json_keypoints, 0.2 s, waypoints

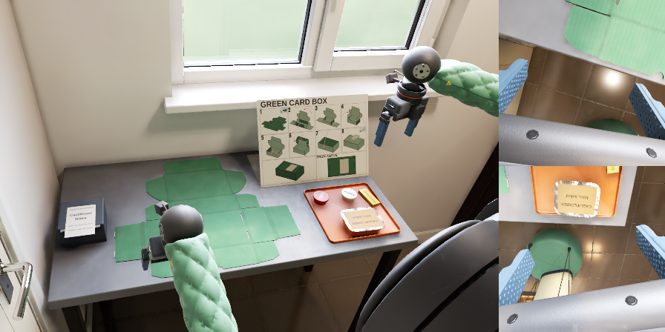R 615 -410 341, 0 0 -100, 0 -100 0, 110. L 662 227 121, 37 -1 -93, -19 -98 -7, 110. Base. Camera 60 447 926, 64 -45 -62, -51 -85 9
{"right": {"points": [615.3, -410.1, 461.3, 615.0, -344.9, 341.4, 615.0, -474.9, 341.1]}, "left": {"points": [617.9, 227.8, 232.5, 649.7, 163.3, 116.5, 673.8, 290.7, 125.1]}, "base": [0.0, 0.0, 0.000]}

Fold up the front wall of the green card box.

{"right": {"points": [615.4, -410.2, 461.3, 615.2, -344.9, 341.4, 615.3, -474.9, 341.1]}, "left": {"points": [586.9, 214.9, 223.3, 618.8, 145.0, 110.5, 647.3, 271.8, 114.9]}, "base": [-0.1, -0.1, 0.000]}
